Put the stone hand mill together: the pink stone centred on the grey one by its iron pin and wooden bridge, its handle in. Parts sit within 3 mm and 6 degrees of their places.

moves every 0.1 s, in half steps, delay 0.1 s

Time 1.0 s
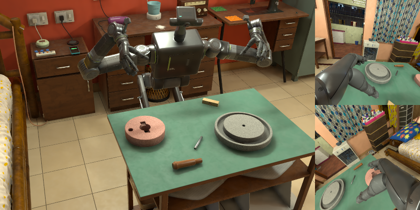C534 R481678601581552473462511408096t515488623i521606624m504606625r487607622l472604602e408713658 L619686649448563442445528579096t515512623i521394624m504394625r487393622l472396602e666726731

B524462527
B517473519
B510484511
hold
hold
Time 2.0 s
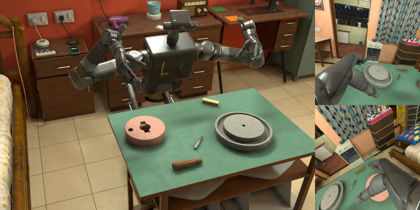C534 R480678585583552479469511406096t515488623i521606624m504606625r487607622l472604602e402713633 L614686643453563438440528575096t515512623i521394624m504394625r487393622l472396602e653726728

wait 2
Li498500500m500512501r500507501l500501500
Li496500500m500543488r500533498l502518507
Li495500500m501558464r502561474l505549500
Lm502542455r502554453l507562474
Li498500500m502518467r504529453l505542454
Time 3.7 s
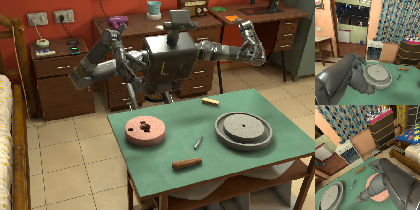C534 R480678585583552479469511406096t515488623i521606624m504606625r487607622l472604602e402713632 L611686638454565439438526574045t515495623i516414621m506457574r490460566l479461559e654722722

L424522402518486497500t501490488i501510492
L420526399518484497500t501488493i501510498
L418532399518482497500t501490498i501505500e443460365
L420536399519482495500t500498499i500501499e441446392
L424542398519482495500t500493497i501508496m500500498r500500498l500500499e437444406
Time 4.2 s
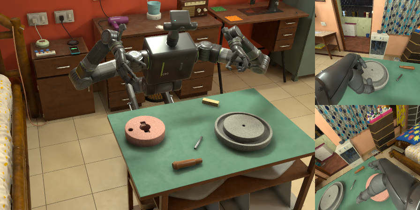C534 R480678584583552479469511406096t515488623i521606624m504606625r487607622l472604602e402713632 L592693613463575445429515569019t517477607i517430608m506457574r490460566l479461559e645714683

L424546398520482497500t500501500i500501500m500499500r499500500l500500501e430450411
L426554398520482497500t500499500m500500501l500500501e417468409
L428556400518482497500t501495499i501505499m500500499r500500499l500500499e408484413
L429560404518482497500t500499500i500499500m500500501r501500500l500500499
L429566408518482499500l501500500e398492430
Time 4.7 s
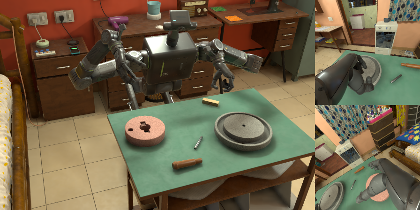C534 R480678584583552479469511406096t515488623i521606624m504606625r487607622l472604602e402713632 L573707586475585455419507559014t517474606i517433607m506457574r490460566l479461560e625703659

L432574411518482497500m500500501r500500501l500500501e401474446
L441582418516484498500e402482454
L448590425514486498500e401510458
L456598438512488500500e412520467
L469592458506492501500e438524479
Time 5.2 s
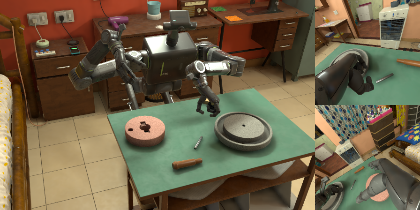C534 R480678585583552479469511406096t515488623i521606624m504606625r487607622l472604602e402713632 L556727564484592465411502546015t517474606i517431607m506457574r490460566l478461560e599700644

L484576476e468530487
L495554491
L498532500500500502500
L500510502
hold
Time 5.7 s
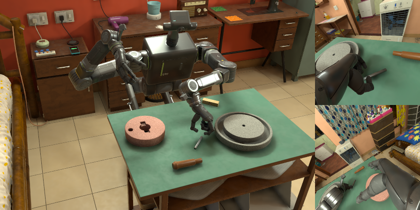C534 R480678584583552479469511406096t515488623i521606624m504606625r487607622l472604602e403713632 L552744557485593468410500543015t517474606i517431607m506457574r490460566l478461560e591705641

hold
hold
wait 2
L503496504
L503494506
hold
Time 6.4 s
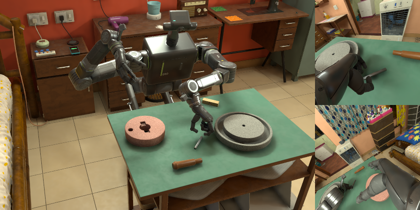C534 R480678585583552479469511406096t515488623i521606624m504606625r487607622l472604602e403713632 L552744557485593468410500543015t517474606i517431607m506457574r490460566l478461560e591706641

hold
hold
L500508500
L500518500
L500526498
L500526498
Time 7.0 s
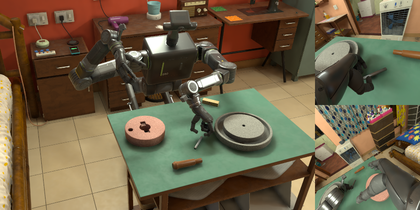C534 R480678585583552479469511406096t515488623i521606624m504606625r487607622l472604602e403713632 L552746557485593468410500543015t517474606i517431607m506457574r490460566l478461560e591707641

L500526498
L500526500
L500522500
L500518502
hold
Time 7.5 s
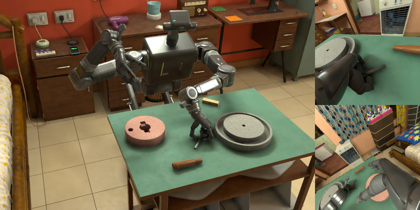C534 R480678585583552479469511406096t515488623i521606624m504606625r487607622l472604602e403713632 L551753556485593468410500543015t517474606i517431607m506457574r490460566l478461560e590711641

L502502502
L502500502
Lt500501501
hold
Lt500498501i500502501
